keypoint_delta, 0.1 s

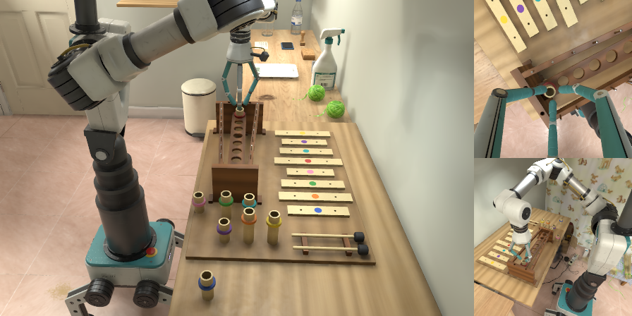R 10 550 1093, 0 100 -1, -87 -1 -49, 26, tips 0 -20 198, 16 10 199, -17 9 199. Base. Camera 699, 0 57 82, 100 0 0

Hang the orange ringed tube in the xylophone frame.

R502480444506500502494500498t500498500i504502500m496502500 B500500500
